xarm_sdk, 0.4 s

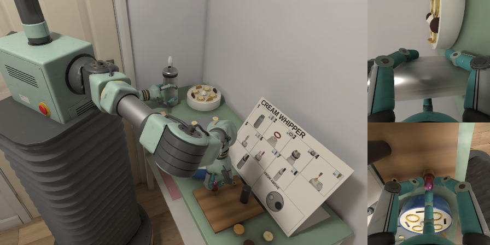R 167 -560 71, 0 0 -100, -29 96 0, 23, tips 0 -19 146, 17 10 146, -16 10 146. L 598 -98 88, 86 -49 -10, -33 -40 -86, 77, tips 0 42 145, 30 -12 144, -55 -36 146. Base. Camera -393 -762 813, 67 40 -62, 52 -85 1
right.set_servo_cartesian([167.4, -560.0, 71.3, 179.8, -0.1, -163.3])
right.set_gripper_position(135)
right.move_thumb(0.0, -19.4, 146.2)
right.move_index(16.8, 9.5, 146.2)
right.move_middle(-16.5, 9.7, 146.2)
left.set_servo_cartesian([597.8, -98.0, 87.8, -96.9, -30.3, -116.3])
left.set_gripper_position(463)
left.move_thumb(0.0, 42.3, 145.5)
left.move_index(30.0, -11.8, 143.7)
left.move_middle(-54.8, -36.0, 146.2)
base.move(0.0, 0.0, 0.0)

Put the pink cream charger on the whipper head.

right.set_servo_cartesian([166.8, -559.8, 66.7, 179.8, -0.1, -163.3])
right.set_gripper_position(82)
right.move_thumb(0.0, -15.3, 146.7)
right.move_index(12.7, 7.9, 146.7)
right.move_middle(-13.3, 7.6, 146.6)
left.set_servo_cartesian([597.3, -97.9, 88.1, -96.6, -30.3, -116.4])
left.set_gripper_position(376)
left.move_thumb(-1.0, 29.8, 142.8)
left.move_index(2.2, -14.5, 134.5)
left.move_middle(-7.9, -7.9, 137.2)
base.move(0.1, 0.1, 0.0)
